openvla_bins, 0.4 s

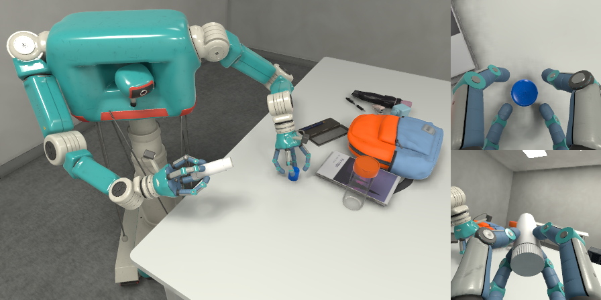R -55 52 743, 94 -29 -17, 23 92 -31, 25, tips 0 -18 123, 20 0 123, 0 20 122, -18 0 122. L 218 61 961, 24 95 21, -32 28 -91, 55, tips 0 34 123, 35 0 123, 0 -34 123, -35 0 123. Camera 678, 0 -79 -62

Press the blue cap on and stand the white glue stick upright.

128 128 128 128 128 128 21 128 128 128 128 128 128 128 128 128 128 128 128 128 136 134 128 128 128 84 128 124 128 123 128 128 128 133 128 133 128 128
